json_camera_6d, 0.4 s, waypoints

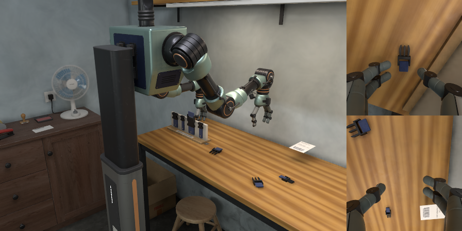R 440 31 1513, 2 94 33, 83 -20 53, 69, tips 0 -43 146, 12 42 146, -12 43 147. L 170 29 1882, 2 94 33, -48 30 -83, 47, tips 0 33 145, 12 -32 146, -12 -32 146. Base. Camera 724, -2 -94 -33
{"right": {"position": [0.440, 0.031, 1.513], "rotation": [-0.564, -0.261, 0.783, 0.825, -0.201, 0.527], "gripper": 0.069, "thumb": [0.000, -0.043, 0.146], "index": [0.012, 0.042, 0.146], "middle": [-0.012, 0.043, 0.147]}, "left": {"position": [0.170, 0.029, 1.882], "rotation": [0.878, 0.138, -0.458, -0.478, 0.300, -0.825], "gripper": 0.047, "thumb": [0.000, 0.033, 0.145], "index": [0.012, -0.032, 0.146], "middle": [-0.012, -0.032, 0.146]}, "base": [0.000, 0.000, 0.000]}

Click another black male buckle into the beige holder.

{"right": {"position": [0.440, 0.031, 1.513], "rotation": [-0.564, -0.262, 0.783, 0.826, -0.201, 0.527], "gripper": 0.068, "thumb": [0.000, -0.043, 0.146], "index": [0.012, 0.043, 0.146], "middle": [-0.012, 0.042, 0.147]}, "left": {"position": [0.171, 0.060, 1.894], "rotation": [0.878, 0.138, -0.458, -0.478, 0.300, -0.826], "gripper": 0.048, "thumb": [0.000, 0.034, 0.145], "index": [0.012, -0.032, 0.146], "middle": [-0.012, -0.032, 0.146]}, "base": [0.000, 0.000, 0.000]}
